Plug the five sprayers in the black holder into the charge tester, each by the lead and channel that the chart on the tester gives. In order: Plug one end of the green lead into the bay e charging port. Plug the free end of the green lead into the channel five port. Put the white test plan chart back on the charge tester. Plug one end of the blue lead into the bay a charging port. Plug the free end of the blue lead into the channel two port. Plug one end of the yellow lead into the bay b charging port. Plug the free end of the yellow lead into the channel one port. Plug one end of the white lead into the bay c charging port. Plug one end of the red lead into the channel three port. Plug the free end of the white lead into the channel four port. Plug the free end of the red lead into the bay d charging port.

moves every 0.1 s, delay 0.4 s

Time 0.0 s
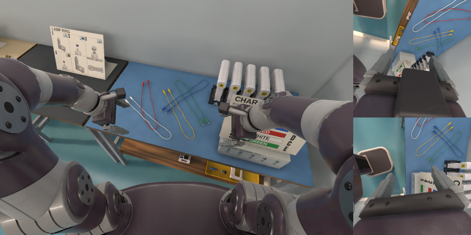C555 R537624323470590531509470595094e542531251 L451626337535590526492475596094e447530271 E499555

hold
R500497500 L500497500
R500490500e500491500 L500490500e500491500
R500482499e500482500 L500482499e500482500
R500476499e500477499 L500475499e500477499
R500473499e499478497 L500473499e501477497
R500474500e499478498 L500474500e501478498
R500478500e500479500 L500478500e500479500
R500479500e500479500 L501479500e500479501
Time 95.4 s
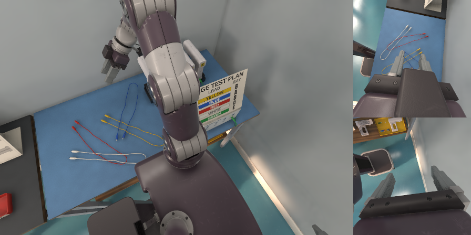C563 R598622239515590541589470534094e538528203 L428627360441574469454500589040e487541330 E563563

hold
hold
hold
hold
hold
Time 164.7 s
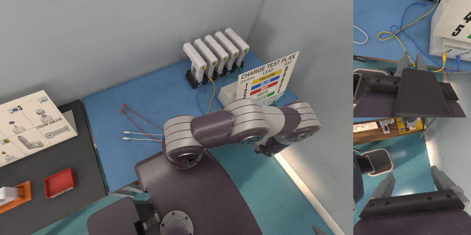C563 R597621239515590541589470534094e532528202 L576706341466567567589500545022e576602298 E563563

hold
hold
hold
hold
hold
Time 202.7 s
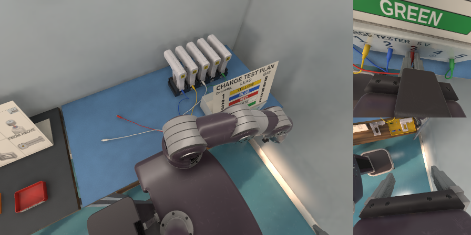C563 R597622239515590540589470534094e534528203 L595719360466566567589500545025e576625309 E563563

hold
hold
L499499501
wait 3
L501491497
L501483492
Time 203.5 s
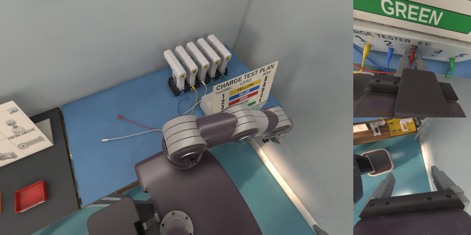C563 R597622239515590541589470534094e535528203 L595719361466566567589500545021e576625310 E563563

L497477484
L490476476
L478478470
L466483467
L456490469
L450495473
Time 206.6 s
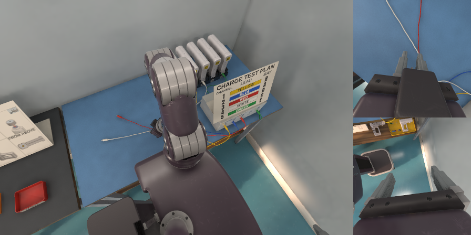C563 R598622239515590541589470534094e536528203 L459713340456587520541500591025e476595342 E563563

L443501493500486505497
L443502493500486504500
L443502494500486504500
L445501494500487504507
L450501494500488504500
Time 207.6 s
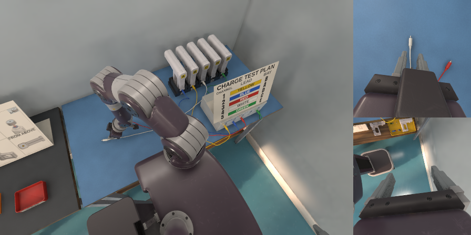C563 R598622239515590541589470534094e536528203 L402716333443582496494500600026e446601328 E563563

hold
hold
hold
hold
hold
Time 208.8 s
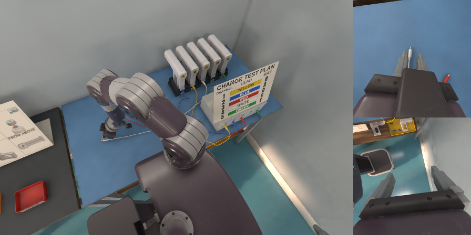C563 R598622239515590540589470534094e536528203 L397716333442581494490500600025e445602328 E563563

L497513498499498511500
L496514498499498511500
L496514498499499510500
L497514499
L499513499500500503500
L500509499
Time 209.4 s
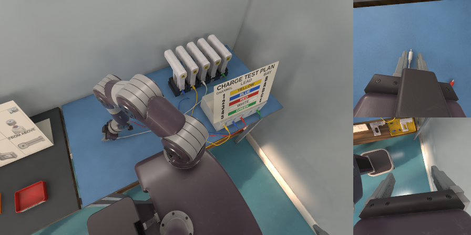C563 R598622239515590541589470534094e536528203 L395722332432572491487500599025e447614330 E563563

L501506500
hold
hold
hold
hold
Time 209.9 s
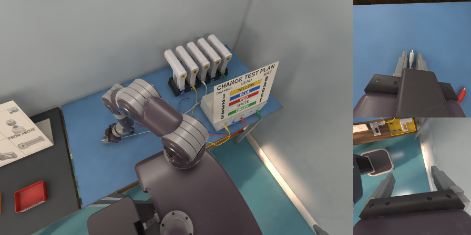C563 R598622239515590541589470534094e536528203 L394729331426567490486500599025e448622330 E563563

L502500500
L503499500500499499494
hold
hold
L502499499
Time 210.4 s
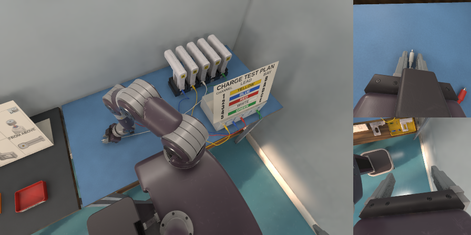C563 R598622239515590541589470534094e536528203 L393729332426566490486500599025e448623330 E563563

L502499499500500500481
hold
hold
hold
hold
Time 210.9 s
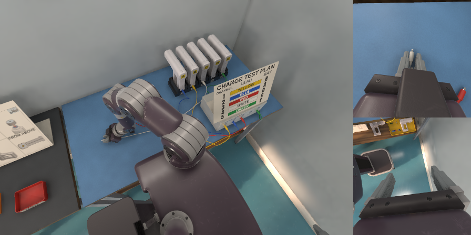C563 R598622239515590540589470534094e536528203 L394729332427567489485500599011e449622330 E563563

hold
L503489500
L505478500
L509468500500501500500
L516465501500502500500
L531471503499504498500
L546480505499507497500
L554488505499509496500
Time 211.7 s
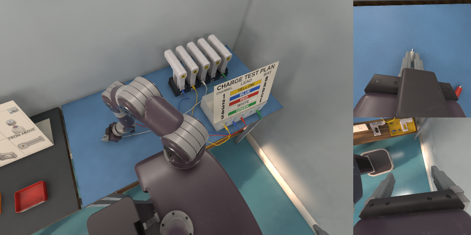C563 R598622239515590540589470534094e536528203 L396721331427567490486500599011e449614331 E563563

L558492505499509495500
L559494505499509495500
L559495506499510495500
L559495505499510495500
L559494505499510495500
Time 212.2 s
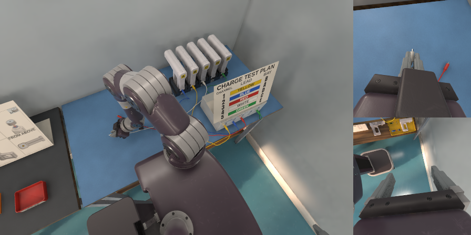C563 R598622239515590540589470534094e536528203 L416712334430571497497501600011e459601337 E563563

L559494505499510495500
L559495505499511495500
L559495505499510495500
L559494505499510494500
L559494505499510494500
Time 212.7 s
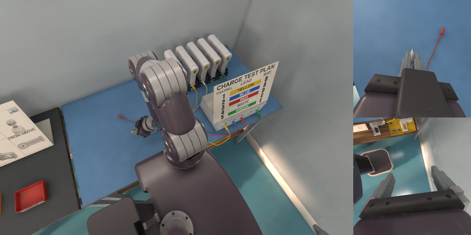C563 R598622239515590540589470534094e536528203 L447709337436577507514502599011e482597346 E563563

L559495505499510494500
L559495505500510495500
L559496504500511495500
L559497502500512497500
L558497499501514499500
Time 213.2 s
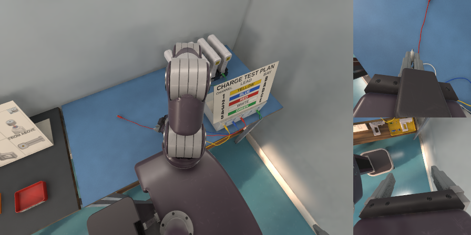C563 R598622239515590540589470534094e535528203 L478707340445582516532502595011e516592347 E563563

L556499494503516501500
L554500490505517503500
L552501488506518505500
L550502487506518506500
L549502487507518506500
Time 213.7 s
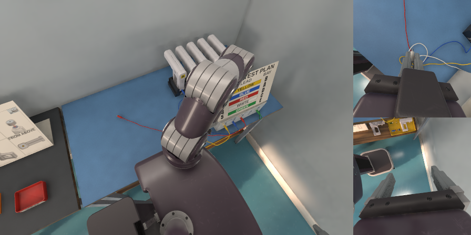C563 R598622239515590540589470534094e535528203 L508705341453584529552499586011e549589331 E563563

L548502486507518506500
L547502486506518506500
L544502487505517506500
L535502489504513504500
L523501493503509502500
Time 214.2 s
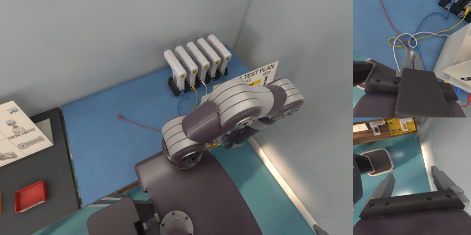C563 R597622239515590540589470534094e535528203 L535706334458574552576497565011e570595303 E563563

L512500497
L504500499
L500500500500500500500
hold
hold
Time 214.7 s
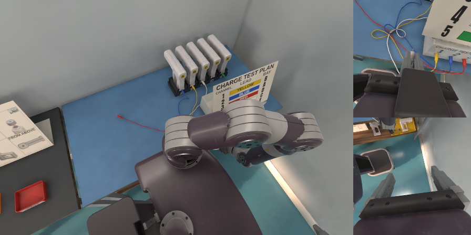C563 R597622239515590541589470534094e535528203 L553706329466567567589500545011e575599289 E563563

hold
hold
L498500500
L497500501
hold
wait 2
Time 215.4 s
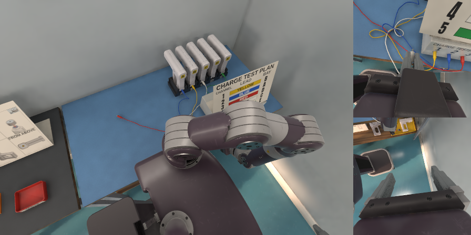C563 R597622239515590541589470534094e535528203 L553707329466566567589500545011e575599289 E563563

B503500500
B512500500
B525500500
B538500500
B550500500
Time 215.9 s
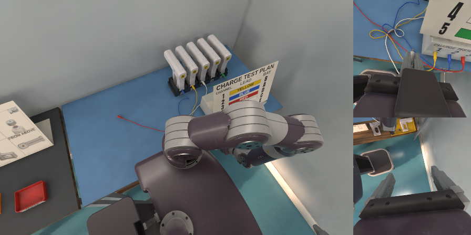C563 R598622239515590541589470534094e535528203 L553707329466566567589500545011e575599290 E563563

B557499500
B561499500
B560500500
B556500499
B548500500
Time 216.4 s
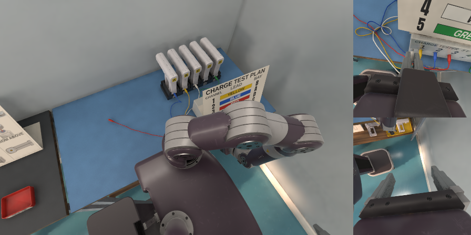C563 R598622239515590541589470534094e536528203 L553707329466567567589500545011e575599290 E563563

B537500500
B523500500
B510500500
hold
hold
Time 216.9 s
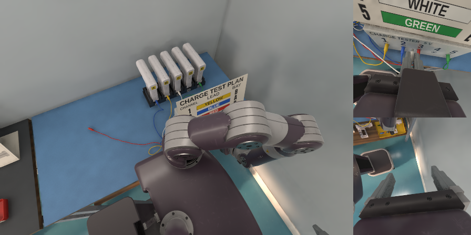C563 R597622239515590540589470534094e533528202 L552707328466567566589500545011e573599288 E563563

hold
hold
hold
hold
hold
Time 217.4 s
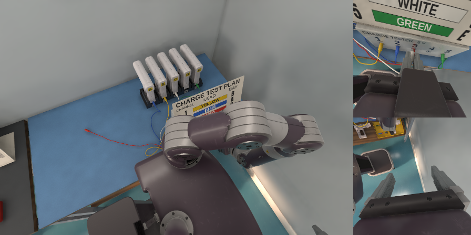C563 R598622239515590541589470534094e536528204 L553707329466567567589499545011e576599290 E563563

hold
hold
hold
hold
L502504504
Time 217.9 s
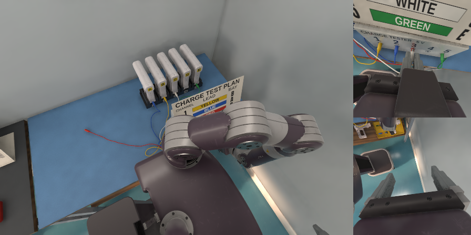C563 R597622239515590541589470534094e535528203 L553707329466566567589500545011e575599289 E563563

L505509507
L508514511
L511516512
L510514511
L507510508
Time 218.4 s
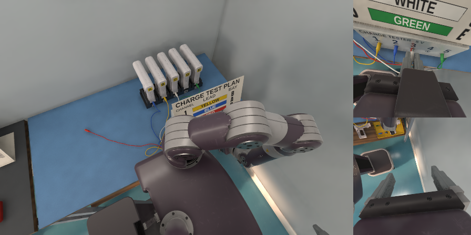C563 R597622239515590541589470534094e535528203 L554709331466566567589500546011e575601291 E563563

L504505504
hold
hold
hold
hold
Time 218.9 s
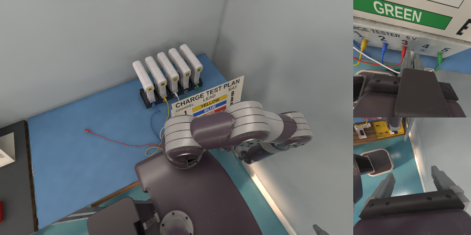C563 R597622239515590541589470534094e535528203 L558715335466566567589500545011e576608295 E563563

L504503504
L509507507
L512509509
L512509509499500500500
L509507509
L505504508
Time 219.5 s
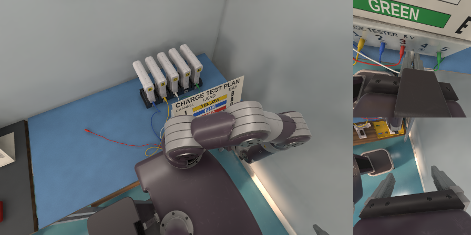C563 R597622239515590541589470534094e535528203 L560716337466566567589500546011e576609297 E563563

L501501506
L498500504
L497499504
L497499504
hold
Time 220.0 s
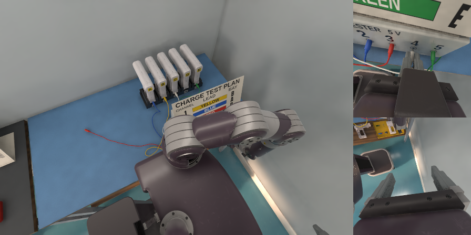C563 R597622239515590541589470534094e535528203 L564720341466567566589500546011e576613301 E563563

hold
hold
L497500504
L496500506
L496500507
L495500507
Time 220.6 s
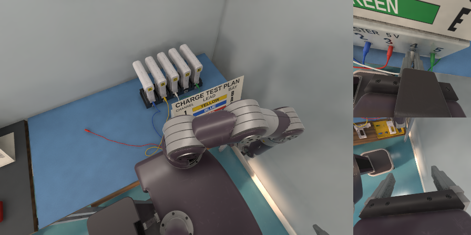C563 R597622239515590541589470534094e535528203 L564720343466567566589500546011e576612302 E563563

hold
hold
hold
L498499503
L499499501
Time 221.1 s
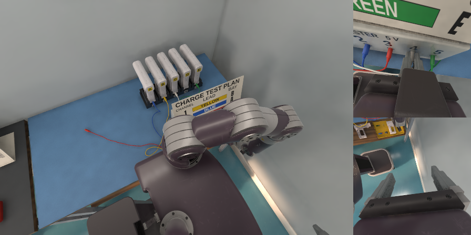C563 R597622239515590541589470534094e535528204 L563720344466568566589500545011e575612304 E563563

L499499500
L500499499
hold
hold
L500499499500500500515
L500499499500500500511
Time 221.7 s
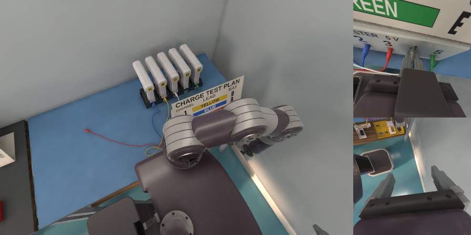C563 R597622239515590540589470534094e535528203 L563720344466567566589500545011e576612303 E563563

hold
L499499500
hold
hold
hold
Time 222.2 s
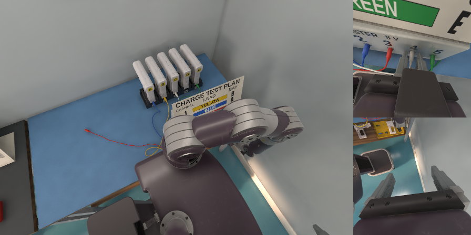C563 R597622239515590541589470534094e535528203 L563720343466567566589500546021e576613303 E563563

L500491497
L503483493
L511477491498500499500
L518475491496500498500
L520478492495500497500
L517484494495500498500
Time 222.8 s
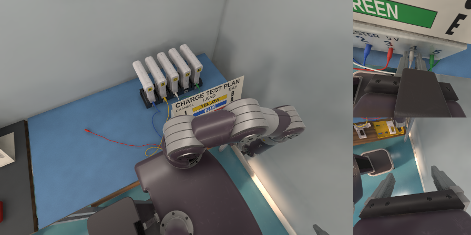C563 R597622239515590540589470534094e535528203 L564716342466567566589500545022e576609302 E563563

L509491497
L502497499
hold
hold
hold
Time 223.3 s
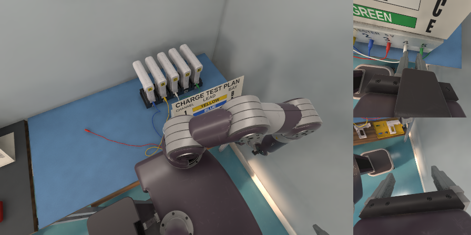C563 R597622239515590541589470534094e535528203 L572707339469573561589501545022e577597300 E563563

B493500500
B481500500
L497498499500500499500 B468500500
B457500499
B447500499
B440500499
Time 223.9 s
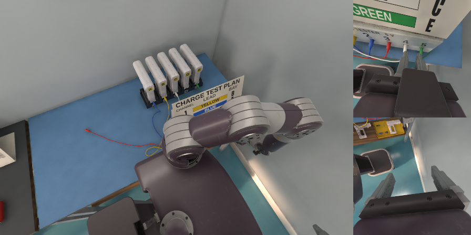C563 R596622239514590540589471534094e532528202 L571708338468573561589501545022e574597299 E563563

B435500499
B435500499
B438500500
B443500500
B450500499
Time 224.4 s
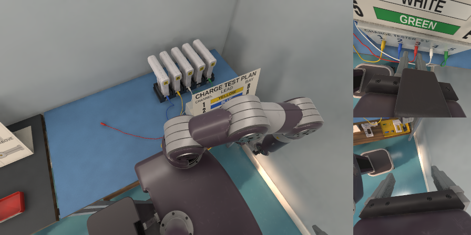C563 R597622239515590541589470534094e534528203 L572707339469573561589500545022e576597300 E563563

B462500499
B474500500
B488500500
hold
hold
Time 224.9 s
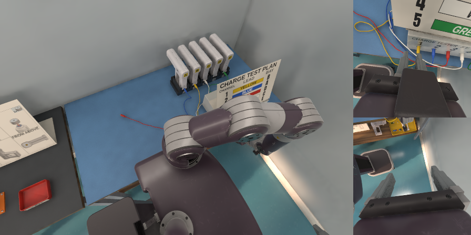C563 R598621239515590541589469534094e538528205 L574706339469573561589500545022e580597302 E563563

hold
hold
hold
hold
hold
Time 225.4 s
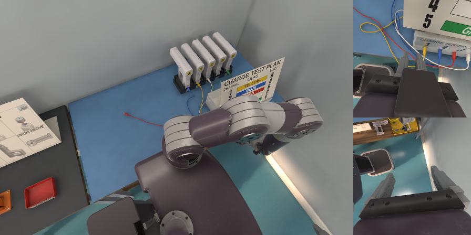C563 R597622239515590540589470534094e534528203 L572707339469573561589500545022e576597300 E563563

hold
L490499496502500501500
L477499492504499502500
L462499493505498502500
L451500498504496501504
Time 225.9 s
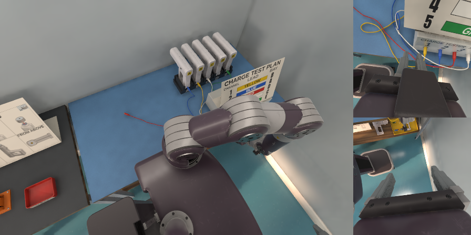C563 R597622239515590541589470534094e535528203 L573707339469573561589500545022e577597300 E563563

L445502505501495499500
L444503512498493497500
L444503515497493497497
L443503515497493497500
L443503514496493497500
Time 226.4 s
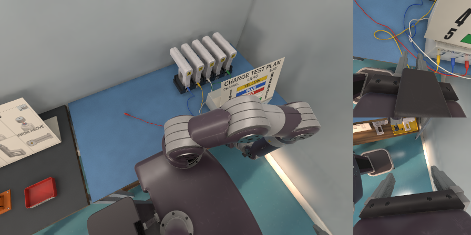C563 R597622239515590541589470534094e535528204 L553707338465569564587499549026e574599300 E563563

L444503514496493497500
L444503514497493496500
L444503514497492496500
L445503514497492497504
L445503514497493497500
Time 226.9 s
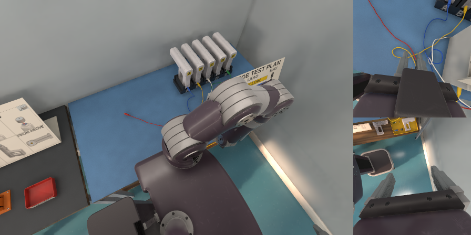C563 R597622239515590541589470534094e535528203 L520710346461575553579498561023e561599321 E563563

L445503514497493497500
L445503515497493496500
L446503515497493497500
L445503515498493497500
L445503516498493497503
